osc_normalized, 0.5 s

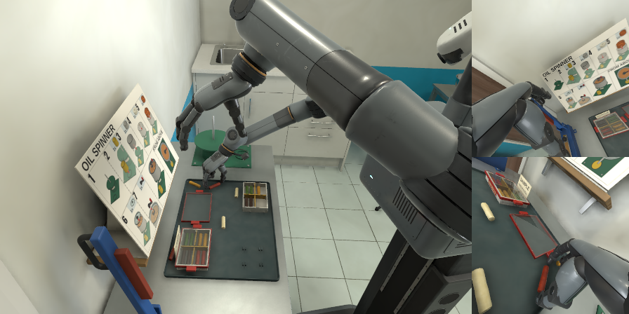R 489 -509 27, 3 1 -100, 95 30 3, 38, tips 17 8 124, 27 81 125, 6 44 73, -13 40 65. L 534 -76 538, 0 0 -100, -100 0 0, 96, tips 17 13 122, 29 -106 123, 6 -107 125, -18 -107 121. Camera 592 439 859, -16 -79 -59, -98 18 3

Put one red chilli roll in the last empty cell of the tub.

[-0.004, 0.003, -0.008, 0.000, 0.000, 0.000, 0.35, 0.000, 0.017, 0.000, -0.004, -0.034, 0.000, 0.000, 0.000, 0.007, 0.000, 0.000, 0.007, 0.000, 0.000, 0.000, 0.000, 0.000, 0.000, -1.00, 0.000, 0.000, 0.000, 0.000, 0.000, 0.000, 0.000, 0.000, 0.000, 0.000, 0.000, 0.000]
